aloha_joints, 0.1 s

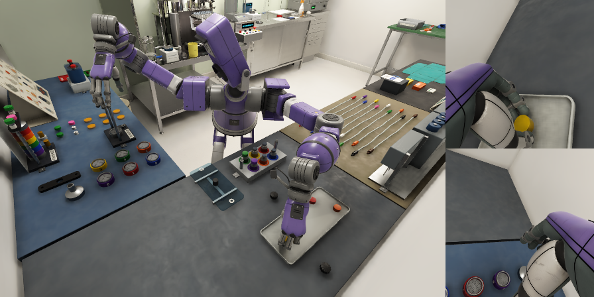R joints 54 118 23 91 -64 90 -169, 402 -418 307, 0 0 -100, 100 0 0, 96, tips 15 -12 123, 21 106 124, 4 106 125, -13 107 122. L joints 134 35 -93 71 78 -60 29, 716 171 19, 0 0 -100, -98 19 0, 21, tips 16 -28 124, 24 -64 125, 7 -64 125, -10 -40 66. Torso joints 252. Base. Camera 1085 0 672, -77 -5 -64, -7 100 1
[2.343, 0.618, -1.615, 1.242, 1.363, -1.053, 0.509, 0.22, 0.016, -0.028, 0.124, 0.024, -0.064, 0.125, 0.007, -0.064, 0.125, -0.010, -0.040, 0.066, 0.941, 2.060, 0.401, 1.582, -1.114, 1.575, -2.947, 1.00, 0.015, -0.012, 0.123, 0.021, 0.106, 0.124, 0.004, 0.106, 0.125, -0.013, 0.107, 0.122, 0.252, 0.000, 0.000, 0.000]

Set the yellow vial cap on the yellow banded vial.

[2.344, 0.617, -1.614, 1.243, 1.364, -1.054, 0.510, 0.06, 0.016, -0.033, 0.123, 0.023, -0.062, 0.124, 0.007, -0.062, 0.124, -0.010, -0.040, 0.065, 0.941, 2.060, 0.401, 1.582, -1.114, 1.575, -2.947, 1.00, 0.015, -0.012, 0.123, 0.021, 0.106, 0.124, 0.004, 0.106, 0.125, -0.013, 0.107, 0.122, 0.252, 0.000, 0.000, 0.000]
